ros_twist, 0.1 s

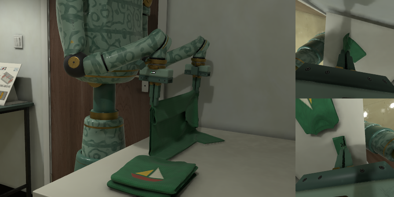R 322 -143 982, -4 0 -100, -100 0 4, 4. L 319 284 981, -5 1 -100, 100 0 -5, 4. Base. Camera 839 -1151 1165, -47 87 -15, 88 48 3

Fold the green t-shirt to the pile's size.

right_twist: {linear: {x: -0.018, y: 0.004, z: -0.023}, angular: {x: 0.00, y: 0.00, z: 0.00}}
right_gripper: {position: 0.005}
left_twist: {linear: {x: -0.020, y: -0.001, z: -0.024}, angular: {x: -0.03, y: 0.03, z: 0.01}}
left_gripper: {position: 0.000}
cmd_vel: {linear: {x: 0.000, y: 0.000}, angular: {z: 0.00}}
